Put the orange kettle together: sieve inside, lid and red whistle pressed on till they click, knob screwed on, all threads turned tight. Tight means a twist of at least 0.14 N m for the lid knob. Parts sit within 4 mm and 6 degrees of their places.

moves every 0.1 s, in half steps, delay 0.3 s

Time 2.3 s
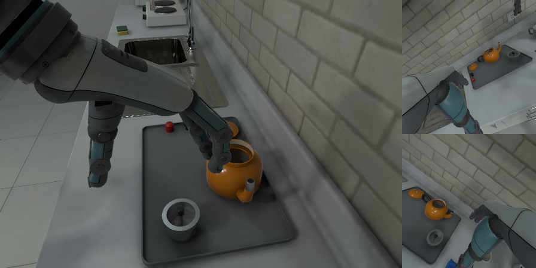C539 R486556307500600500596500526119t521486652i530630654m506630655e455539190 L404563396500600501404500474119t521514652i530370654m506370654e293569435

hold
Ri499500500m500498500
Ri497500500m500476498
Ri494500500m501446482
Ri493500499m502433454
Rm502450448
Rm502477462
Rm501494484
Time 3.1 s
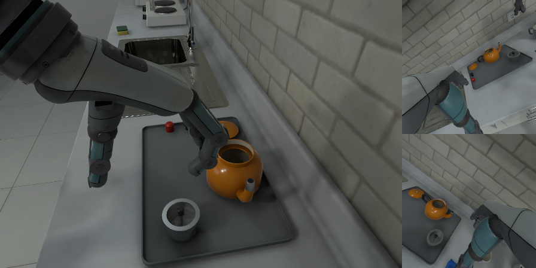C539 R486556307500600500596500526103t521486652i526629653m506590646e455539190 L404563396500600501404500474119t521514652i530370654m506370654e293569435

Rm501498492
Ri499499500m500500494
R501514508500496500500t500503501i499496500 L514504503500504500500t500497501i500503501m500504500
R503534520500490500500t500507501i499493500 L536512507500512500500t500493501i500507501m500507500
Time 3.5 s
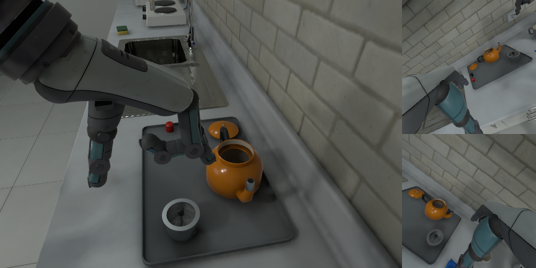C539 R486556307500600500596500526083t521486652i522625654m508554599e455539190 L404563396500600501404500474119t521514652i530370654m506370654e293569435

R505562534500484498500t500510501i500493499 L563520511500518500500t500493501i500508501m500501500
R509582545502480498500t500511501i500493499e517544513 L587528514500522498500t500488503i500507502m500505501
R508596553502478498500t500510500i500493499e519550517 L601532516500524498500t500499500i500499500m500502500
R508600555502476498500t500511500i500492500e519554517 L607534516500526498500t500498500i500502500m500504500
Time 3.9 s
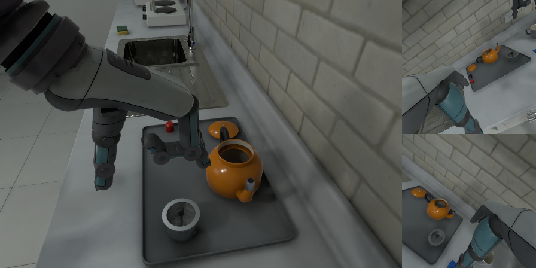C539 R486560309500600500595500531075t522491653i521618656m508555593e456541190 L408564397499600501402500479113t522509653i530376655m506375654e293567435

R506598555502476498500t500511500i500490500e518556521 L609534518500526498500i500500499m500504500
R508596551502476498500t500511500i500489500e516556521 L609536518498528496500i500502499m500503500
R507586545502478498500t500511500i500489500 L609536518498528496500t500488501i500506501m500505500
R505576534502480498500t500510500i501489500 L609538520498530496500t500474502i500515502m500509500
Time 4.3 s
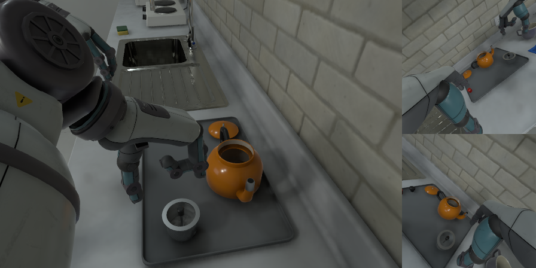C539 R487579320502600501589498545056t522504653i521608655m508555593e460551194 L428571400499600501400499496105t522504654i530380655m506377655e296549432

R502560522502484498500t500510500i501489500 L611534520500532496500t500499500i500501500m500501500
R501548510t500509500i501489500 L611536518500532496500t500511499i500494499m500497500
R500528502502496500500t500509500i501489500 L609534516500532496500t500517498
R500512500t500510500i500495500 L609536518500532496500i500496499
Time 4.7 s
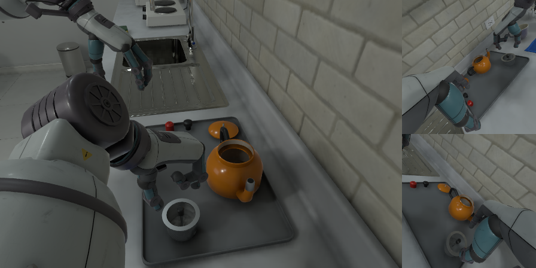C539 R489596328503600501581497558037t522517653i522594655m508554593e462561197 L450578403499600500401499517080t522488655i530389657m506385655e311535429

Rt500510500i500495500 L609536520498530496500
Rt500503499i500495499m500500499 L609538518498530496500
Rt501515496i503481495m500500497 L609538518500530498500
Rt500501500i500499500m501500500 L609536518500528498500
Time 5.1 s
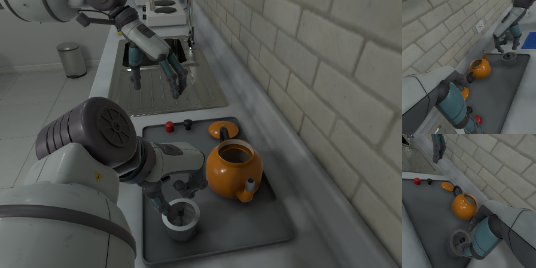C539 R489601329503600502580497560020t521528654i523584655m508554593e463566197 L472585407500600500408500539102t521503654i530381655m506380655e334531427

Rt500502500i500499500m500500501 L609536516500526498500
Rt501511498i501493498m500500498 L607538518500526498500
R500500500t499499501i499505501m500500501 L597546515502524498500e626562451
Rt499497501m500500501 L583558512502522498500e610584456
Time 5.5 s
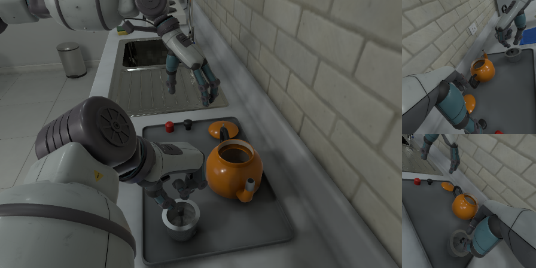C539 R489601329503600502580497560007t522537652i524574653m509554592e463566197 L494592410500600499418501557103t522504654i530381655m506380655e360536422

L557566510502516498500e580590472
L531570508500510498500e547576487
L514558507500506498500
L502544502
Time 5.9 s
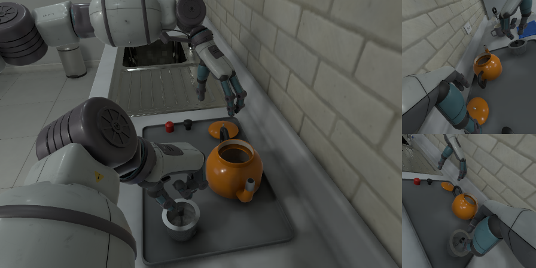C539 R489601329503600502580497560010t521537653i523579654m509554593e463566197 L513602412501600498429502571103t522504654i530381655m506380655e386549412

L500524500
hold
hold
L500500500
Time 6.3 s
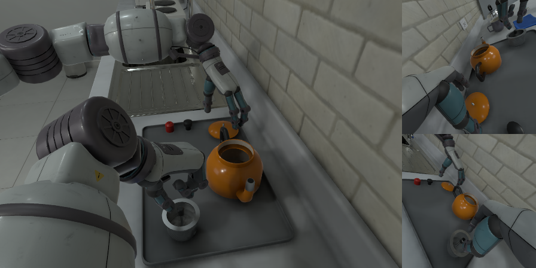C539 R489601329503600502580497560013t521535653i523581655m509554593e463566197 L516613414501600498432502573103t522504654i530381655m506380655e393561410

hold
R500504500
R500516500e500502500
R498528500e500508496
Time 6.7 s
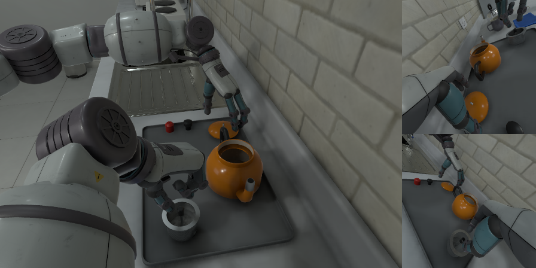C539 R489601329503600502580497560013t521535653i523581655m509554593e463566197 L516614413501600498432502573103t522504654i530381655m506380655e392561411

R498532500e500512494
R498532500
R500524500
R500518500
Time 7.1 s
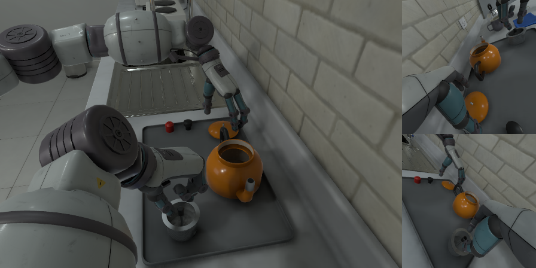C539 R488604329503600502580497560013t521535653i523581655m509554593e463567196 L516614413501600498432502573103t522504654i530381655m506380655e392561411

R502508500
R500504500
R500500500
hold
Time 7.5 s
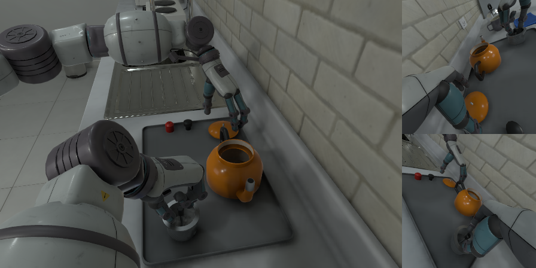C539 R488609329503600502580497560013t521535653i523581655m509554593e463569196 L516614413501600498432502573103t522504654i530381655m506380655e392561411

Rt500501500
Rt500505500i500497500
Ri501493500
Rt500505500i500495500
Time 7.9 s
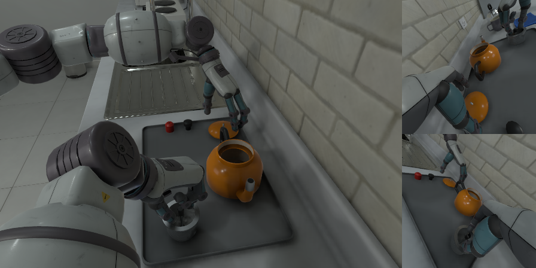C539 R488609329503600502580497560013t521535653i523581655m509554593e463570196 L516614413501600498432502573103t522504654i530381655m506380655e392561411

Rt500504500i500495500
Rt500504500i500496500
Rt500504500
Rt500502499i500497499m500500499
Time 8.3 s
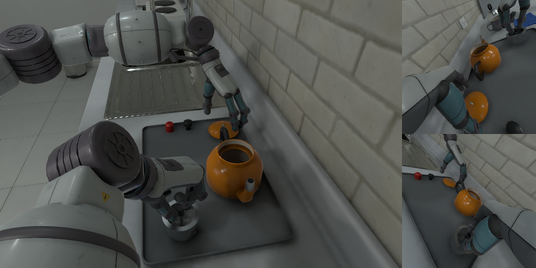C539 R488609329503600502580497560005t521540653i524576655m509554593e463570196 L516614413501600498432502573103t522504654i530381655m506380655e392561411

Rt501508497i501492497m500500497
Rt502514495i503485495m500499496
Rt502516495i503484495m500500496
Rm500500496
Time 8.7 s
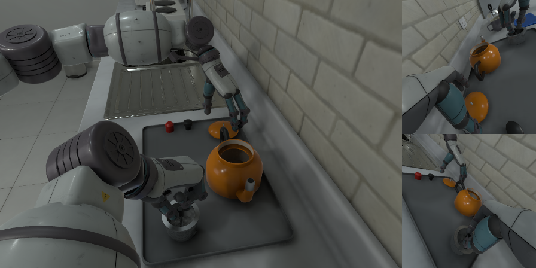C539 R488609329503600502580497560001t521542653i524573655m509555593e463570196 L516614413501600498432502573103t522504654i530381655m506380655e392561411

Rt502516495i502485494m500500496
Rm500500496
Rm500500496
hold
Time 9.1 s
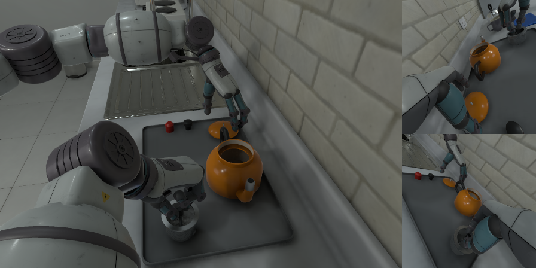C539 R488609329503600502580497560000t521543653i525572655m509554588e463570196 L516614413501600498432502573103t522504654i530381655m506380655e392561411

R500496500m500500496
R500480500
R504458504m500500497
R513438515m500501497
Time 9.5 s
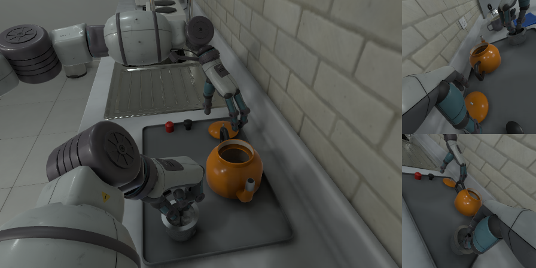C539 R489609329503600502580497560000t521543653i524572654m509555583e463570196 L516614413501600498432502573103t522504654i530381655m506380655e392561411

R524428528e500458532
R537424543
R548424554
R554432560
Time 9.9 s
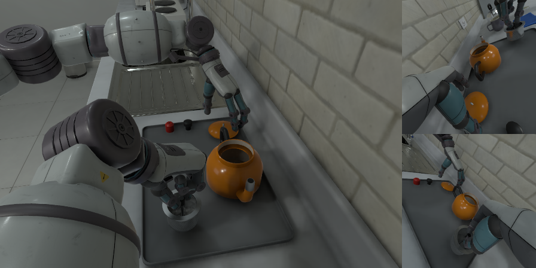C539 R490600331503600502580497560000t521543653i524572654m509555579e463567198 L516613413501600498432502573103t522504654i530381655m506380655e392561411

R558436562
R561448569e494468582
R565460571
R563476571
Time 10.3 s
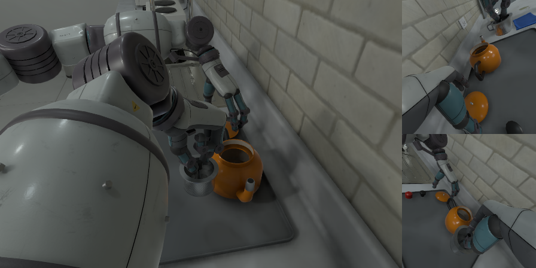C539 R500585342502600502580497560000t521543653i524572654m509556578e463559210 L516614413501600498432502573103t522504654i530381655m506380655e392561411

R559490567
R554498558
R543506545
R528516528
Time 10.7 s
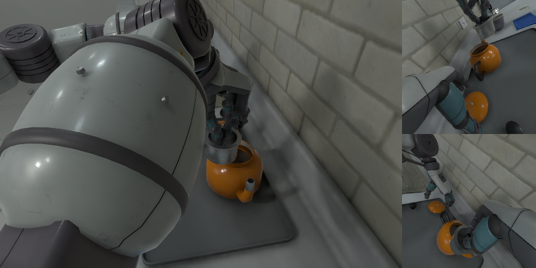C539 R512578356501600502580498560000t521543653i524572654m509556578e462554228 L516614413501600498432502573103t522504654i530381655m506380655e392561411

R515520515
R508514507
hold
R500500500500500498500
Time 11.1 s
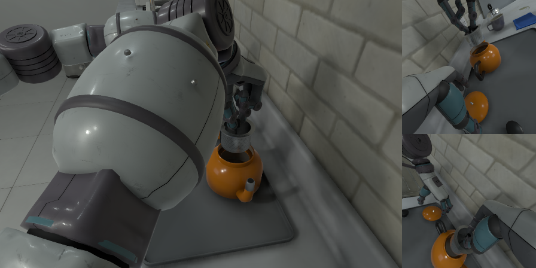C539 R520580364502600502580498560000t521543653i524572654m509556578e460555241 L516614414501600498432502573103t522504654i530381655m506380655e392561411

hold
hold
R500512500
R498530500500500502500e504508496
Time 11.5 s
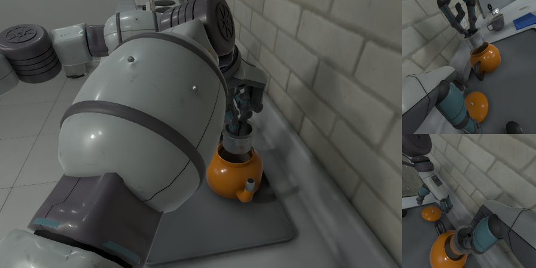C539 R520581365503600502580497560000t521543653i524572654m509556578e460556242 L516614413501600498432502573103t522504654i530381655m506380655e392561411

R498548500500500504500e506518498
R500554500500500506500e506526498
R500556500e506530494
R500554500e506524496
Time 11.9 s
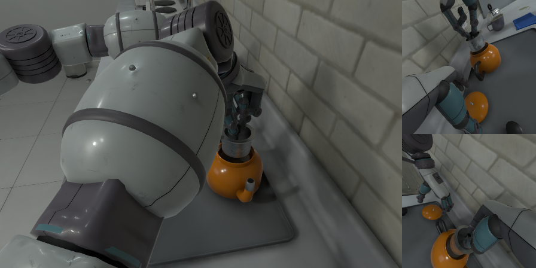C539 R520585365502600502580497560000t521543653i524572654m509556578e460557241 L516614413501600498432502573103t522504654i530381655m506380655e392561411

R500544500
R500536500
R500532500
R500524500
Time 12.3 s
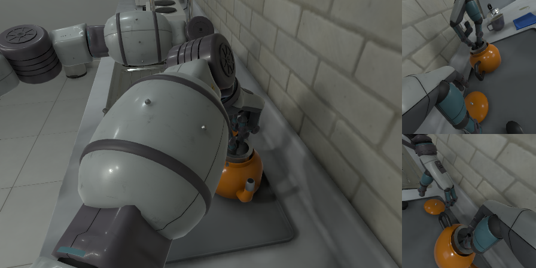C539 R520596365500600502580499560000t521543653i524572654m509556578e462562240 L516614413501600498432502573103t522504654i530381655m506380655e392561411

R500514500
hold
hold
Rt503516495i502486495 L500502498
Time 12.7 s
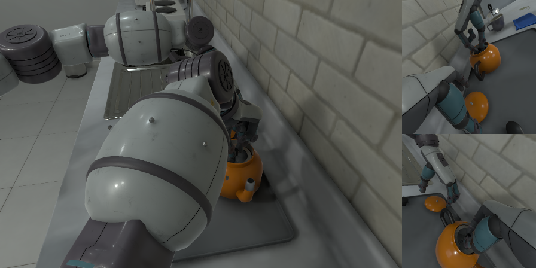C539 R520601365500600502580499560000t521543653i524572654m509556578e462566240 L516614413501600498432502573103t522504654i530381655m506380655e392561411

R500502500t501508498i501493498 L500516494
Rt500499500i501500500 L501532488
Ri500501500 L501542490
R500498500t500499500 L500538494
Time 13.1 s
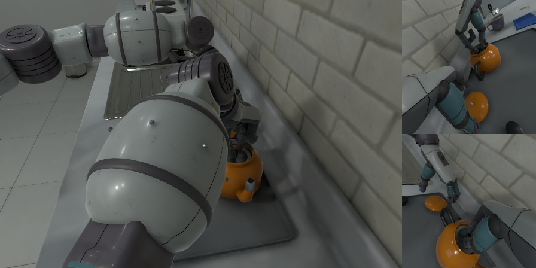C539 R520602365500600502580499560000t521543653i524572654m509556578e462566239 L516614413501600498432502573103t522504654i530381655m506380655e392561411

R500486500i499501500 L500532498
R500472500t500499500 L500524500
R500452500500502500500t500496500i499504500 L500512500
R496442496500504500500t500495499i499504499
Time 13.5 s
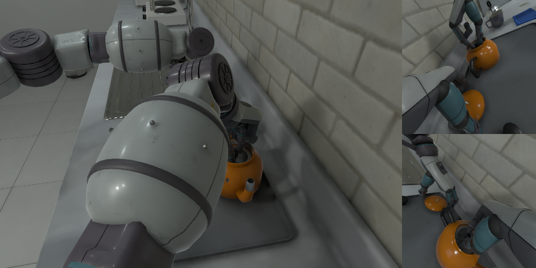C539 R520602365500600502580499560003t521541653i524574655m509556578e462566239 L516622411501600498432502573103t522504654i530381655m506380655e392564412

R484438479500506500500t500496500i499505500m500499506e497460480 L500504500500500500500
R465446455498508500500m500499505e503460456 L500504502
R451456432498510500500m500499510e505464428
R442468419498512502500i500501500m500501506
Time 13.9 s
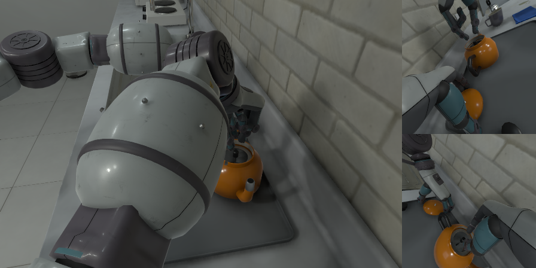C539 R519592364500600502581499559008t521538652i524577654m509556578e462562240 L516623411501600499432502573103t521504653i530381655m506380655e392565412

R440474415498512502500m500501505
R440482419498510502500m500500503
R445486430498510502500m500500503e497484428
R454488438498508502500
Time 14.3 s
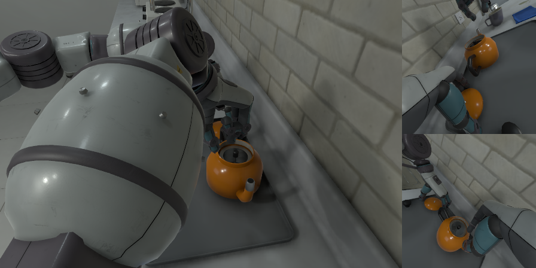C539 R509584350501600501585499553011t521536653i523580655m509555588e462556227 L516623411501600499432501573103t521504653i530381655m506380655e392565412

R464490451498506502500m500500502 Lt500500499
R473494464m500500502
R485498481
hold
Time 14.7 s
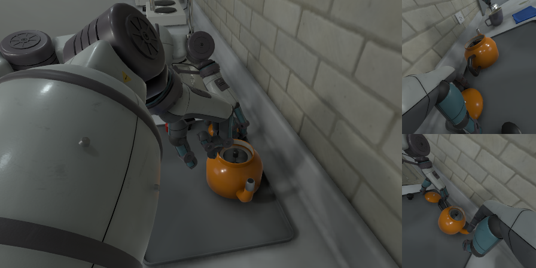C539 R499580336501600501588499547011t521536653i523580654m509555591e462553212 L516623411501600499432501573103t521504653i530381655m506380655e392565412

hold
hold
Lt500500501
R500500500 Lt500493501i500503500m500503500
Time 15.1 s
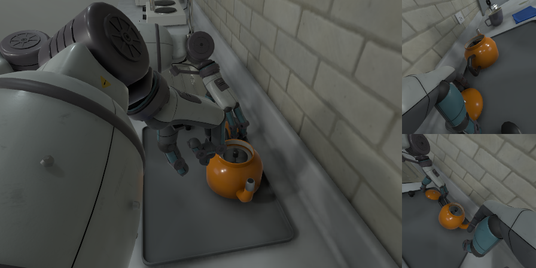C539 R496580332500600500588499547011t521536653i523580654m509555593e462553207 L516623411501600499432501573103t521504652i530381655m506380655e392565412

Lt500492501i500507500m500507500
L500504500t500491500i500509500m500510500
Lt500494500i500504500m500505500
Lt500494500i500504500m500498500
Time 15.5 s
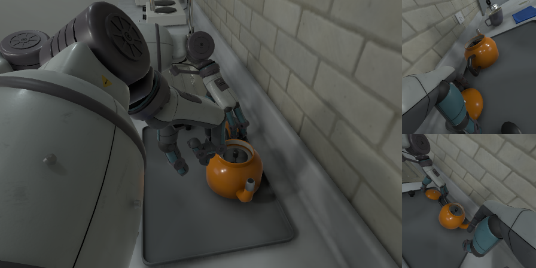C539 R496580332500600500588500547011t521536653i523580654m509555593e462553207 L516623412501600499432501573101t521503653i530382655m506382655e392565412

Lt500493501i500503500
Lt500492501
Lt500495501i500501500m500501500
Lt501490501i500503500m500504500
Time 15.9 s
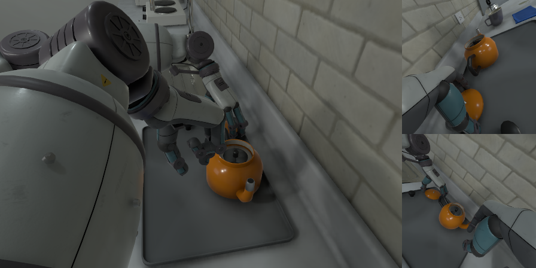C539 R496580332500600500588500547011t521536653i523580654m509555593e462552207 L516623412501600499432501573092t521501653i530389655m506387655e392565412

Lt501485501i500507500m500506500
Lt501482501i500508500
hold
Li500508500
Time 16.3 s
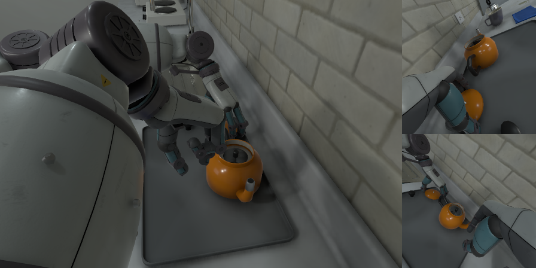C539 R496580332500600500588500547011t521536653i523580654m509555593e462552207 L516623412501600499432501573091t521500653i530391655m506387655e392565412

Lm500503499
hold
L502502498
L502486498
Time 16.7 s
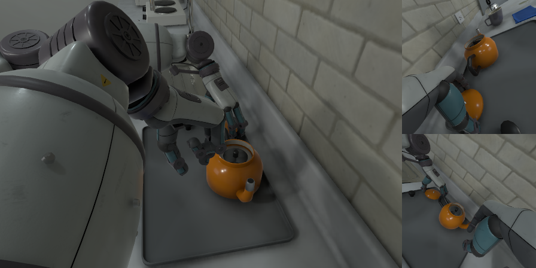C539 R496580332500600500588500547011t521536653i523580654m509555593e462552207 L516623412500600499432501573088t521499653i530392655m506388655e392565412

L502464498
L502434498
L500414494500496498500
L501402484500490500500
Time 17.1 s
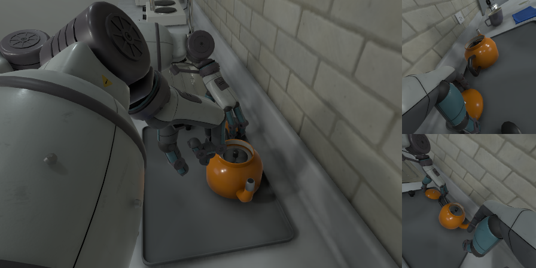C539 R496580332500600500588500547011t521536653i523580654m509555593e462553207 L516622412501600499432501573087t521498653i530391654m506388654e392564412

L502400472500486500500
L506416446498482500500
L508438422500478500500
L509466402500476500500
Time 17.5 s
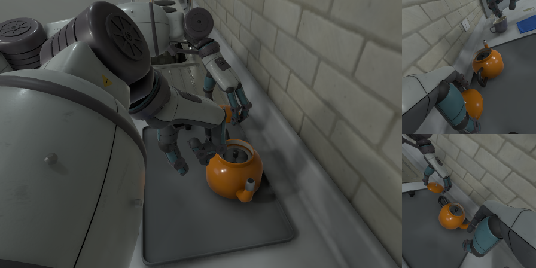C539 R496580332500600500588500547011t521536653i523580654m509555593e462552207 L516605410501600499429501570087t521497653i530391654m506388654e391557411

L510480392500476500500
R500500500 L510490390498476500500
L510490390498478498500
L510490398498478498500
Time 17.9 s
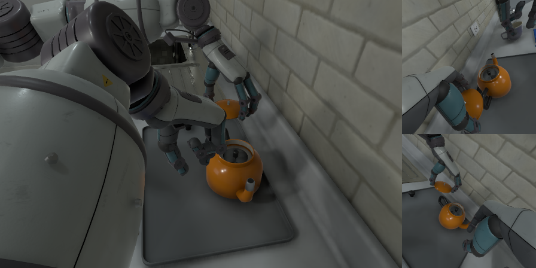C539 R496580332500600500588500547011t521536653i523580654m509555593e462552207 L518594394501600499419501558087t521497653i530391654m506388654e387547411

L507490406500478500500
L506494420500482500500
L505502432500486500500e508474479
L505514456e509502493
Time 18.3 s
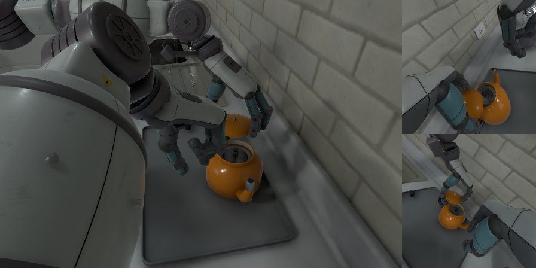C539 R496580332500600500588500547011t521536653i523580654m509555593e462552207 L520592372502600499410502544087t521497653i530391654m506388654e385537408

L504520476498496500500e508514501
L500516494e504512504
Le498504504
Li499510500m500504500
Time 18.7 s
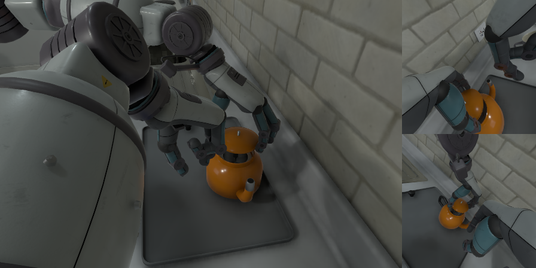C539 R496580332500600500588500547011t521536653i523580654m509555593e462553207 L521594360501600500407501536087t521497653i530391654m506388654e387532404

L500498498
hold
L500506500
L496514504502500502500
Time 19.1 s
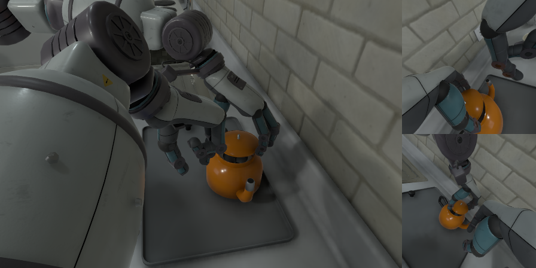C539 R496580332500600500588500547011t521536653i523580654m509555593e462553207 L520595360502600499406502535087t521497653i530391654m506388654e387533404

L494520506
L496522504502500502500
L498522502
L500520500
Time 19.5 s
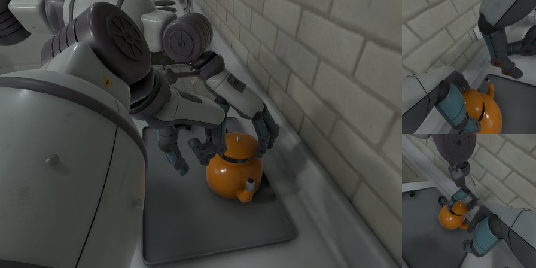C539 R496580332500600500588500547011t521536653i523580654m509555593e462553207 L520597360501600500407501535087t521497653i530391654m506388654e388534404

L500514500
hold
L500502500
hold
